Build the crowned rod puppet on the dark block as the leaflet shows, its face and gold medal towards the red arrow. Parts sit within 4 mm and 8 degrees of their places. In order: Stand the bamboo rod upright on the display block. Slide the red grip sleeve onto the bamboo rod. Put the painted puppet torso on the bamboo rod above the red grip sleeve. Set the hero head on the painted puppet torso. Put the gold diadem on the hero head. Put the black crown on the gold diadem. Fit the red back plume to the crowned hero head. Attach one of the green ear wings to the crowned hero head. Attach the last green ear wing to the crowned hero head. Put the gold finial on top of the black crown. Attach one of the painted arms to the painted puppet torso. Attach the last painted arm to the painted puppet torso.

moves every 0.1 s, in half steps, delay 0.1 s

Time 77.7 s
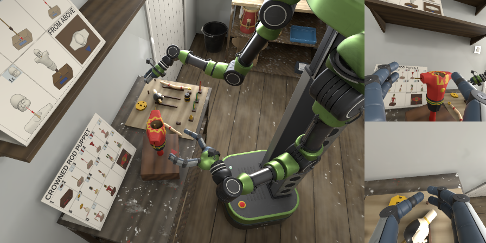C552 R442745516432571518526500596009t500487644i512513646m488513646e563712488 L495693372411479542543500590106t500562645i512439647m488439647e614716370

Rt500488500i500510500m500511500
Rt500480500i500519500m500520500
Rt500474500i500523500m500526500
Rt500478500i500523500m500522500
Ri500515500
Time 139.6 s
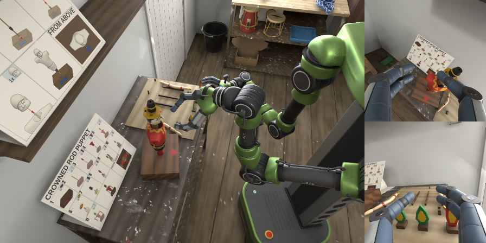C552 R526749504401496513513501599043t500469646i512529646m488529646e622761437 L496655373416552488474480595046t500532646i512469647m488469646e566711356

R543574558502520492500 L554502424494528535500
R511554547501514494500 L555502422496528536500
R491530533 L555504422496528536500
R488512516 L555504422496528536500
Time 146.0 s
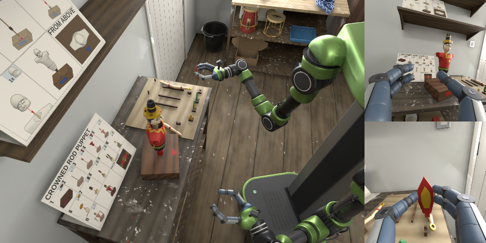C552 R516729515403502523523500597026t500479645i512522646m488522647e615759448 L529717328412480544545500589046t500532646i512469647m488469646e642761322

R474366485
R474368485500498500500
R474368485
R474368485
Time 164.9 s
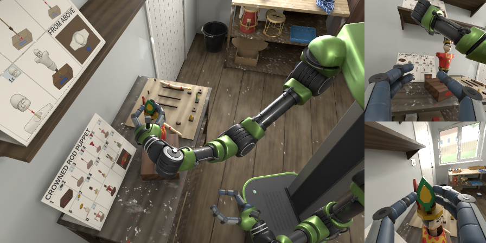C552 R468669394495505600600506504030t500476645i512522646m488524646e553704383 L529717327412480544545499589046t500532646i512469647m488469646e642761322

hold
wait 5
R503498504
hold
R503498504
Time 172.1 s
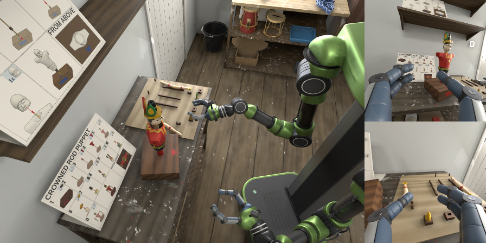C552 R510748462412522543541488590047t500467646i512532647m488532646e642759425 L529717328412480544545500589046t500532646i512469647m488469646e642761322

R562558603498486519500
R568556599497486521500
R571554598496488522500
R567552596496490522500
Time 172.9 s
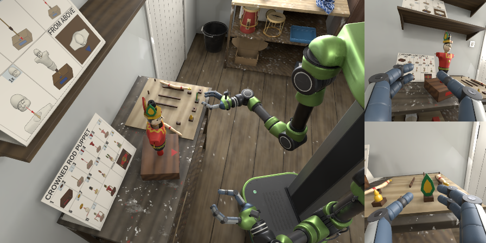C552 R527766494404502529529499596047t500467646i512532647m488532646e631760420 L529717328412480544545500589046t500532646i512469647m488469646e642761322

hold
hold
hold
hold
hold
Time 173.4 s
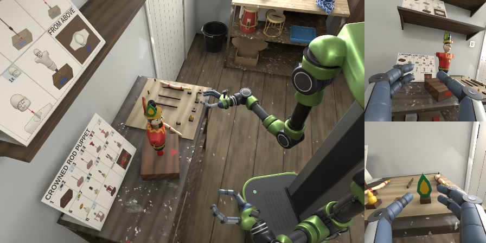C552 R526766496404501529529500596047t500467646i512532647m488532646e629760424 L529717328412480544545500589046t500532646i512469647m488469646e642761322

R501500498
R502502496
hold
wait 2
R482498505
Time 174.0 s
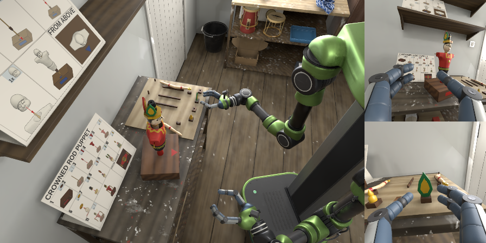C552 R526767495404501529529500596047t500467646i512532647m488532646e629760423 L529717328412480544545500589046t500532646i512469647m488469646e642761322

R463496509
R452496513
R456498513
R474500508
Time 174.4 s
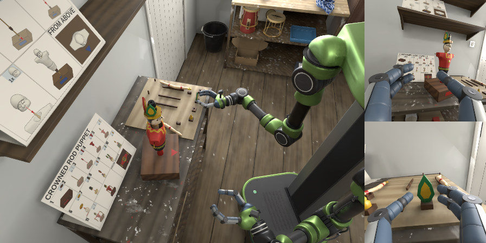C552 R519767497404501529529500596047t500467646i512532647m488532646e628761427 L529717328412480544545500589046t500532646i512469647m488469646e642761322

R488498503
hold
Rt500504500i500496500m500496500
Rt500505500i500495500
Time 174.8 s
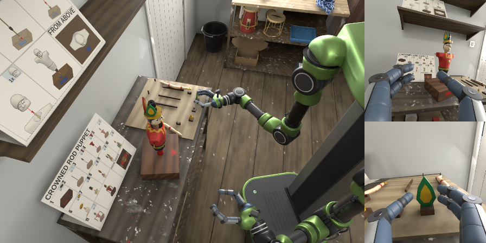C552 R517767498404501529529500596047t500467646i512532647m488532646e626761429 L529717328412480544545500589046t500532646i512469647m488469646e642761322

Rt500505500m500496500
Rt500505500i500495500m500496500
Rt500505500i500495500m500496500
Rt500505500i500495500m500496500
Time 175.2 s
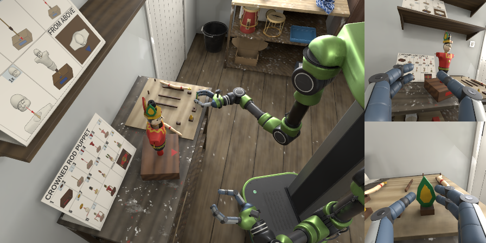C552 R517767498404501529529500596036t500473646i512526646m488527646e626761429 L529717328412480544545500589046t500532646i512469647m488469646e642761322

Rt500505500i500495500m500496500
R503498499t500503499i500499500m500499500
Rt500507498i500495499m500495499
Rt500512496i500491497m500491498
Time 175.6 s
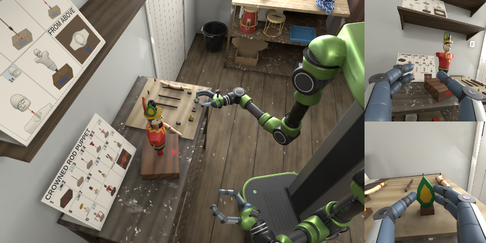C552 R517767498404501529529500596033t500475646i512524647m488526647e626761429 L529717328412480544545500589046t500532646i512469647m488469646e642761322

R502496501t500513495i500490496m500490497
R502486501t500514496i500489497m500489497
R502474501t500513496
R502468501
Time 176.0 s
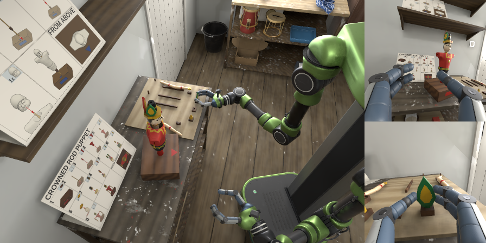C552 R517766498404501529529500596030t500477645i512523646m488525646e626761429 L529717328412480544545500589046t500532646i512469647m488469646e642761322

R502468501
R503478499
hold
hold
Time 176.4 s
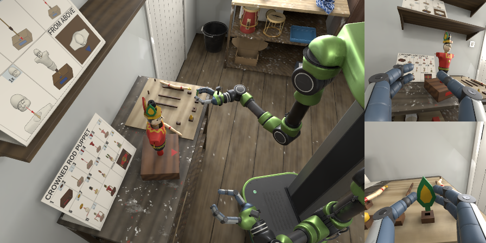C552 R517761498404501529529500596030t500477645i512523646m488525646e626761429 L529717328412480544545500589046t500532646i512469647m488469646e642761322

hold
R498488481499494502500
R497476461499488502500
R493464435500480500500
R491454416500474500500
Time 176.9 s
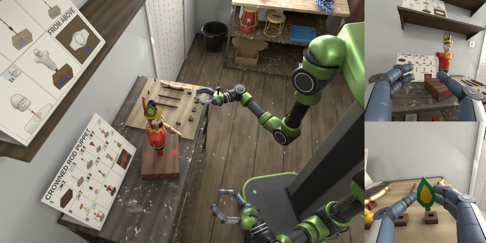C552 R516760496404501527527500596030t500477645i512523646m488525646e627761429 L529717328412480544545500589046t500532646i512469647m488469646e642761322

R487448405500470500500
R485446400500468500500
R485446400500468500500
R488446399500468500500
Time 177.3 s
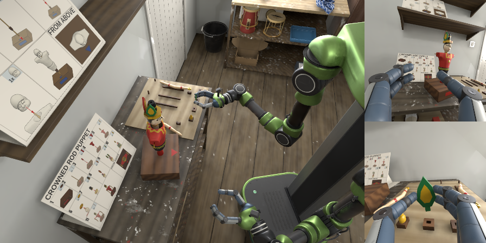C552 R514752481401501512512500599030t500477645i512523646m488525646e628761427 L529717328412480544545500589046t500532646i512469647m488469646e642761322

R488448404500470500500
R490452409500472500500
R490460427502476501500
R493470446502482501500
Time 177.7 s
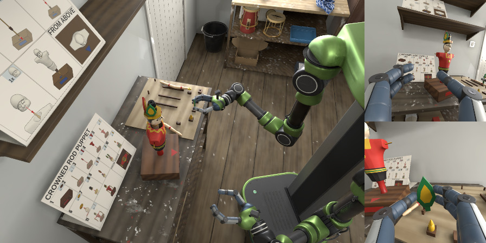C552 R512743463400502493493500600030t500477645i512523646m488525646e628761428 L529717328412480544545500589046t500532646i512469647m488469646e642761322

R497482470
R500490487
R502496496499498502500
hold
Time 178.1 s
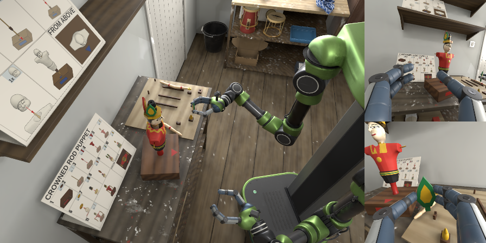C552 R511738453401502484484499599030t500477645i512523646m488525646e628761429 L529717328412480544545500589046t500532646i512469647m488469646e642761322

hold
hold
B500495500
B501486500
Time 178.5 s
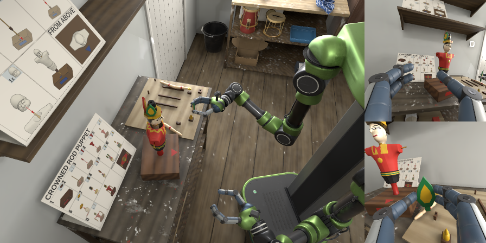C552 R511738453401501483483500599030t500477645i512523646m488525646e628761429 L529717328412480544545500589046t500532646i512469647m488469646e642761322

B502475500
R500502509498500499500 B503465500
B504456501
B505448501
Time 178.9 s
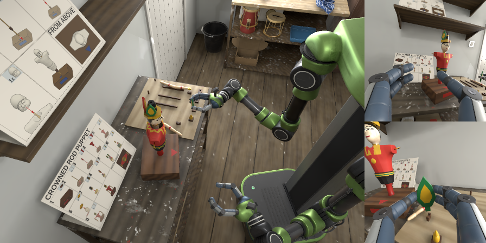C552 R508738462401501483483499599030t500477645i512523646m488525646e625761438 L527717337412480544545499589046t500532646i512469647m488469646e640761332

R502500501 B505442500
B505438500
B505435501
B506433501
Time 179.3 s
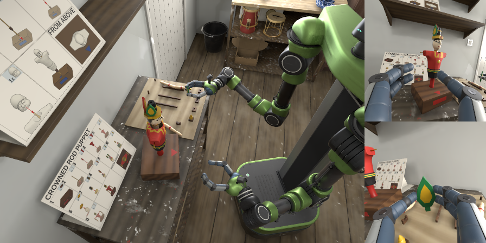C552 R502738486401502483483500599030t500477645i512523646m488525646e620761462 L521717361412480544545499589046t500532646i512469647m488469646e634761355

B506433500
B506435500
B505438501
B505443501
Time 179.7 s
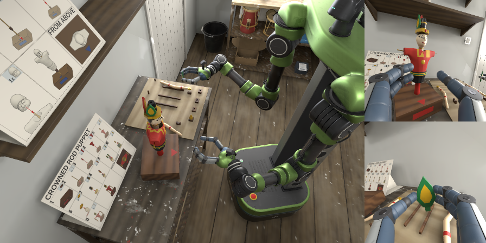C552 R495738515402502483483500599030t500477645i512523646m488525646e613761490 L514717389412480543544500590046t500532646i512469647m488469646e627761384

B504449500
B503456500
B503465500
B502475500
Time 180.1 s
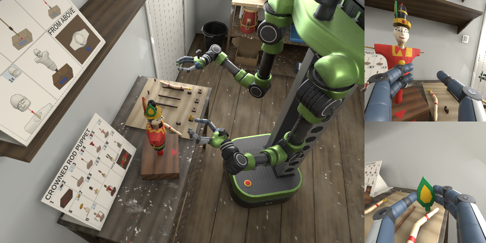C552 R490738537402502483483500598030t500477645i512523646m488525646e607761512 L509717412412480543544500590046t500532646i512469647m488469646e622761406

B501486500
hold
hold
hold
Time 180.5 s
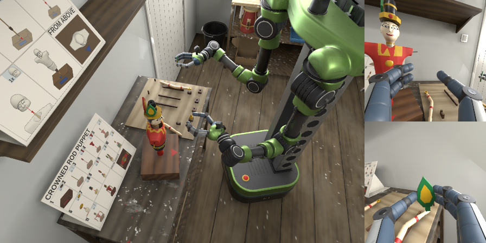C552 R488738544402502483483500598030t500477645i512523646m488525646e606761519 L507717418412480543544500590046t500532646i512469647m488469646e620761413

hold
hold
R498488481500494500500
R495474455500486500500
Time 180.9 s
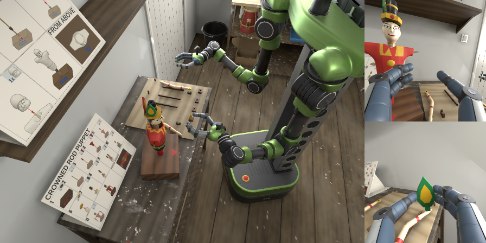C552 R489738543402502483483500598030t500477645i512523646m488525646e606761519 L507717418412480543544500590046t500532646i512469647m488469646e620761413

R490456427500478500500
R488446408500472500500
R486442398500468500500
R484438393500466500500
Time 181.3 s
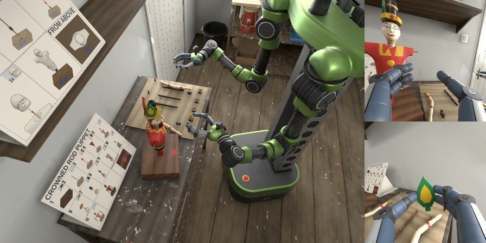C552 R487732532404502472472500596030t500477645i512523646m488525646e603761521 L507717418412480543544500590046t500532646i512469647m488469646e620761413

R484438393500466500500
R484436393500466500500
R485438391500466500500
R483438390500466500500
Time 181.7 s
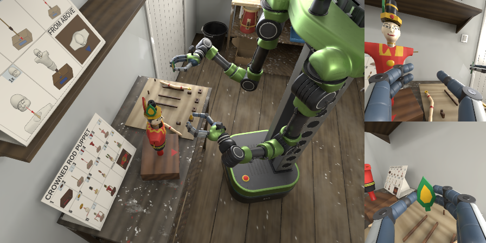C552 R484721512412502453453500588030t500477645i512523646m488525646e595760525 L507717418412480543544500590046t500532646i512469647m488469646e620761413

R483438392500466500500
R483436392498466499500
R484436393499466497500
R484438393501466498500
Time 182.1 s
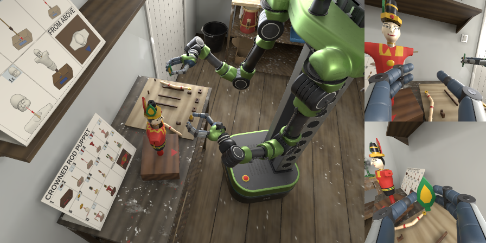C552 R481710492423502436436500577030t500477645i512523646m488525646e581758526 L507717418412480543544500590046t500532646i512469647m488469646e621761413

R484438393500468500500
R483438392500468500500
R483436390500468500500
R483436390500466500500
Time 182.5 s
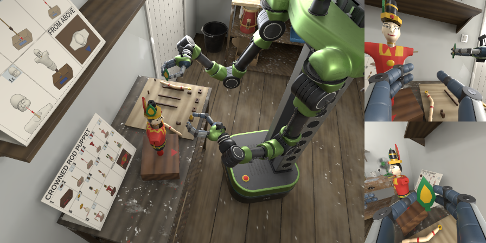C552 R478699473438503422422501562030t500477645i512523646m488525646e565753524 L507717418412480543544500590046t500532646i512469647m488469646e621761413

R483436390500466500500
R483438392498466499500
R483436392498468499500
R483436392500468500500
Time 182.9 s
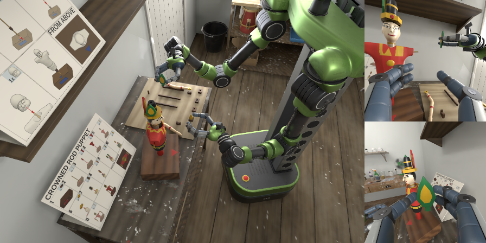C552 R475689455453503412412501547030t500477645i512523646m488525646e548743516 L507717418412480543544500590046t500532646i512469647m488469646e621761413

R483436390500468500500t500512497i500489497m500489497
R483438390500468500500
R483438390500468500500
R484438393501468498500
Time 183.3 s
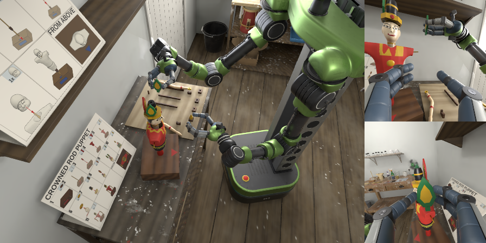C552 R472678435473503404404502527030t500476645i512523646m488525646e534729506 L507717418412480543544500590046t500532646i512469647m488469646e621761413

R485444400501470498500
R487458412500474500500
R491488440500482500500
R497514470
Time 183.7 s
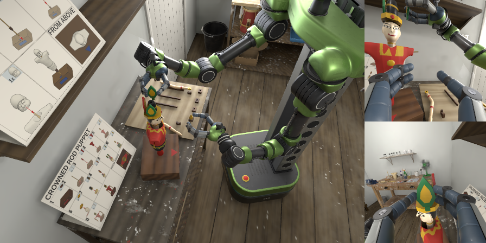C552 R469667414494504400400503506030t500476645i512522646m488525646e524711494 L507717418412480543544499590046t500532646i512469647m488469646e621761413

R501520489
hold
hold
hold
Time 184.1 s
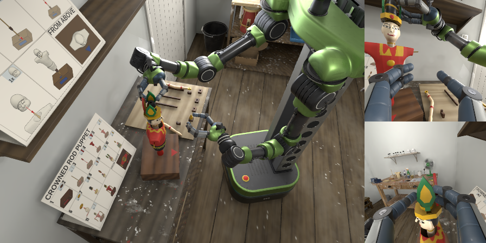C552 R468670409498504400400503502030t500476645i512522646m488525646e524708492 L507717418412480543544499590046t500532646i512469647m488469646e621761413

hold
hold
R502498505
hold
hold
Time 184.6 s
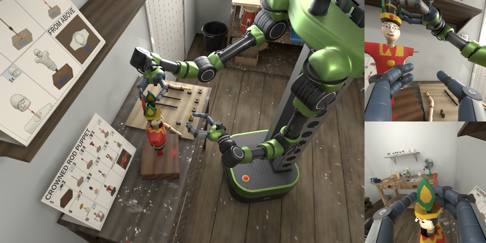C552 R468670409498504400400503502030t500476645i512522646m488525646e524708492 L507717418412480543544499590046t500532646i512469647m488469646e621761413

hold
hold
R502498501500498500500
R501498498500494500500
R502500496500492500500
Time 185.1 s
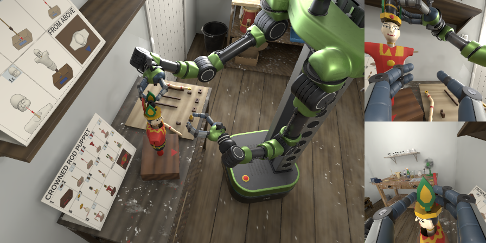C552 R468670410499504400400503501030t500476645i512522646m488525646e524708492 L507717418412480543544499590046t500532646i512469647m488469646e621761413

R501506498
R503508499
R502510501
R502508501
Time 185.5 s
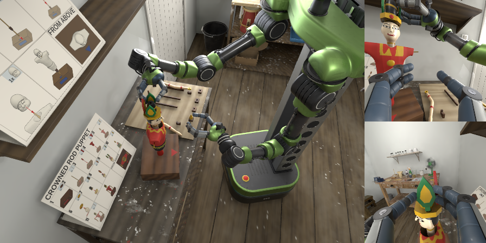C552 R468671409502504400400503498030t500476645i512522646m488525646e523706492 L507717418412480543544499590046t500532646i512469647m488469646e621761413

R501508503
R501508503
R502510501
R502512501
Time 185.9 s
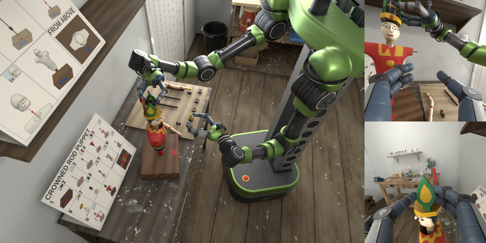C552 R468672409502503400400503498030t500476645i512523646m488524646e523707492 L507717418412480543544500590046t500532646i512469647m488469646e621761413

R502498501
hold
hold
hold
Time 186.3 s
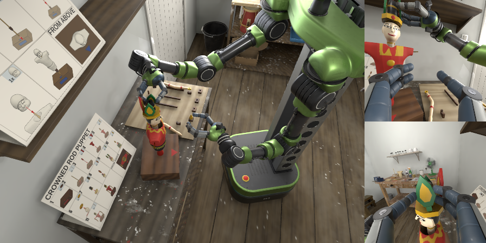C552 R468672409502504400400503498030t500476645i512523647m488523646e523707492 L507717418412480543544499590046t500532646i512469647m488469646e621761413

R504496502
hold
hold
hold
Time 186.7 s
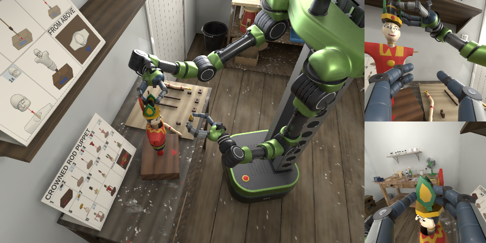C552 R468672409502504400400503498030t500476645i512523647m488523646e523707492 L507717418412480543544500590046t500532646i512469647m488469646e621761413

hold
hold
hold
R504496502
R502494501
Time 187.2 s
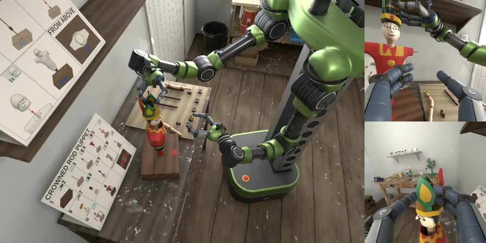C552 R468672409502504400400503498030t500476645i512523647m488523646e523707492 L507717418412480543544499590046t500532646i512469647m488469646e621761413

R496494503496498494500
R491496505494496488500
R491498505492494485500
R494498504
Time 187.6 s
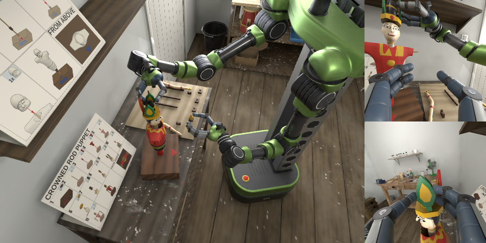C552 R467671409503502400400507497030t500476645i512523647m488523646e522706492 L507717418412480543544499590046t500532646i512469647m488469646e621761413

R499500502
R501502503
R504506502
R504508502
